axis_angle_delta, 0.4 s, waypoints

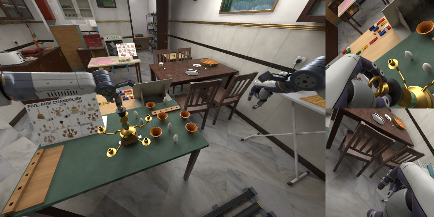R 541 -418 1178, 9 -2 -100, 98 -17 9, 26, tips 15 18 124, 15 76 125, 7 43 74, -10 40 66, -21 39 59. L 609 241 1098, -1 -1 -100, -94 -34 1, 20, tips 17 -28 124, 24 -64 125, 6 -63 125, -10 -43 56, -22 -42 51. Base. Head 0 40. Camera 135 0 1478, 77 0 -64, 0 -100 0

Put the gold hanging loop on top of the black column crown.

right position: 0.0 0.0 0.0; gripper: 2.7; thumb: 0.0 0.0 0.0; index: 0.0 0.0 0.1; middle: 0.0 0.0 0.0; ring: 0.0 0.0 0.0; little: -0.1 0.0 0.0
left position: 0.0 0.0 0.1; rotation: 0.00 -0.01 -1.00 42.2; gripper: 0.6; thumb: -0.2 -1.6 -0.5; index: -0.1 0.7 -0.2; middle: 0.0 0.7 -0.3; ring: 0.0 0.0 0.0; little: 0.0 0.0 0.0
